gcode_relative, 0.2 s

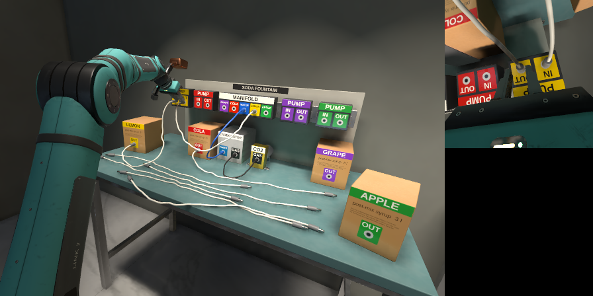R 1045 253 1067, 77 -15 -62, 19 98 0, 26. Base. Camera 8 -289 1198, 91 27 -31, 30 -95 6

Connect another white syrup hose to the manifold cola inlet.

G91 G1 X-40.0 Y-22.5 Z9.7 A0.0 B-0.1 C-3.1 S26.3
